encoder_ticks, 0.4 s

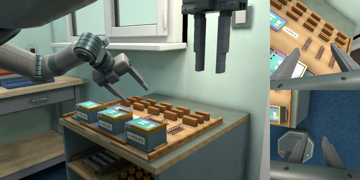R joints 119 44 -107 113 -69 86 -115, 535 -226 284, 0 0 -100, 0 -100 0, 40. L joints 62 33 -71 130 24 -104 120, 628 128 151, 73 4 -68, 48 -74 48, 86. Torso joints 710. Base. Camera 42 -500 360, 67 71 -23, 72 -69 -3
3405,2553,830,3335,1258,3026,738,40,2758,2420,1238,3528,2327,864,3417,86,710,0,0,2048

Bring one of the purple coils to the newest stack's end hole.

3317,2423,821,3215,1211,2967,745,40,2789,2374,961,3565,1907,802,3268,86,710,0,0,2048
